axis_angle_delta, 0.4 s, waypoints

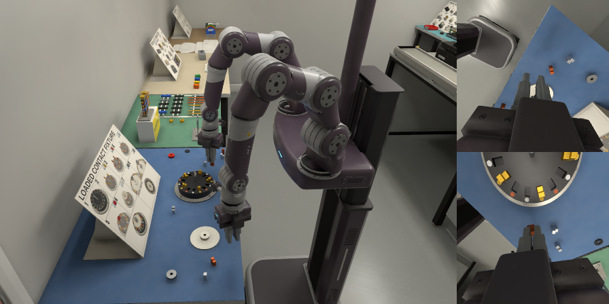R 387 -165 80, -1 -1 -100, 91 -41 0, 7. L 327 299 122, 0 0 -100, 94 34 0, 14. Base. Camera 374 963 877, -4 -83 -56, -100 5 0

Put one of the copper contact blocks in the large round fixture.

right position: 4.7 2.7 2.7; rotation: 0.00 0.00 -1.00 41.2; gripper: 0.0
left position: 0.0 0.0 0.0
base: 0.0 0.0 0.0
